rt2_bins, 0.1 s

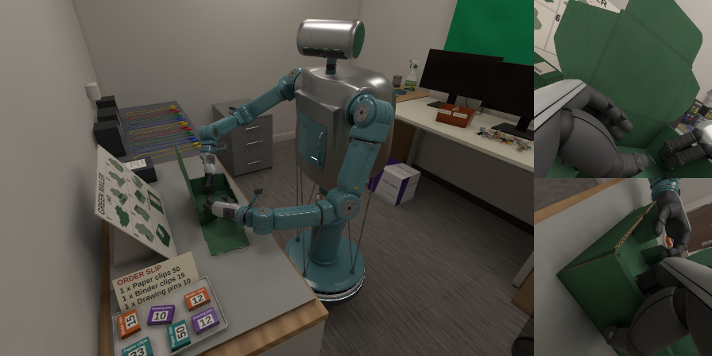R 571 -95 840, 36 -1 -93, 4 100 0, 19, tips 16 33 123, 21 67 124, 4 66 124. L 560 63 882, -3 -97 -25, -99 7 -15, 30, tips 18 -25 124, 21 -70 125, 5 -70 125. Base. Camera 719 895 1493, -33 -78 -54, -92 40 -1

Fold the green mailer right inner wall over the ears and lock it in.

0 128 126 128 127 125 129 255 128 128 128 128 128 128 128 128 128 128 128 128 128 128 128 173 128 128 128 128 128 128 128 128 128 128 128 128
